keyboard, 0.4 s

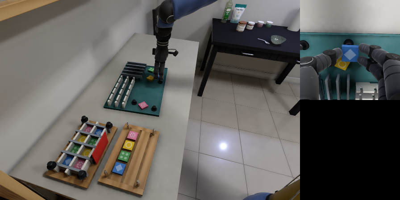R 74 551 781, 0 100 0, -22 0 -98, 34, tips 0 -28 177, 15 28 178, -15 28 178. Base. Camera 623, 2 70 71, 100 -3 0

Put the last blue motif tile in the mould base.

> a12 r6 s84 q18 x15
